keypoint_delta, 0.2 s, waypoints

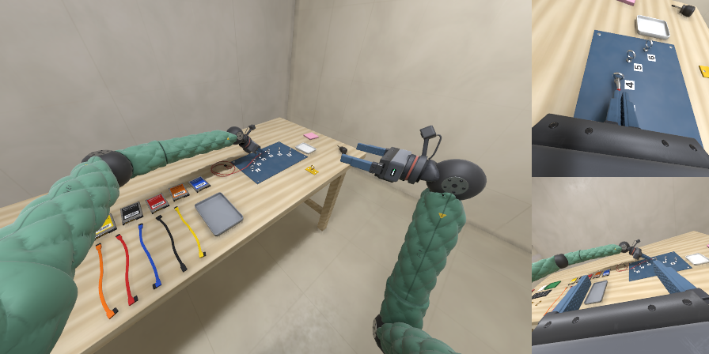R 249 261 431, -73 8 68, 68 12 72, 110. L -23 528 888, 62 67 41, 55 0 -83, 2. Camera 570, 0 63 78, 100 0 0

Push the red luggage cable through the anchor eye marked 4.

R500500500500500500500500500 L499502503503496500509496493
